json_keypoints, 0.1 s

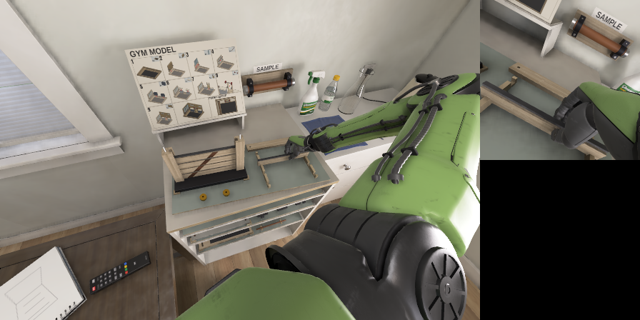R 417 -505 42, 4 12 -99, 94 -34 0, 7, tips 15 36 124, 24 58 125, 7 58 125, -10 41 58. Base. Head -33 52. Camera 113 -42 657, 52 -34 -79, -55 -84 0
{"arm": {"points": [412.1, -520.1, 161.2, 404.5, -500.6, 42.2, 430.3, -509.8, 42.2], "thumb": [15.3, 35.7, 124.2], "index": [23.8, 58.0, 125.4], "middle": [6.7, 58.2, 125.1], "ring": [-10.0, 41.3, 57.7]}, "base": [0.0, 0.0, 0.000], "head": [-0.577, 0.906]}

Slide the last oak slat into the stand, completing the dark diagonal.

{"arm": {"points": [412.6, -520.1, 185.1, 408.4, -502.0, 66.1, 427.2, -508.7, 66.1], "thumb": [16.2, 49.0, 119.8], "index": [22.7, 51.7, 123.3], "middle": [6.2, 53.3, 122.8], "ring": [-10.0, 42.3, 55.6]}}
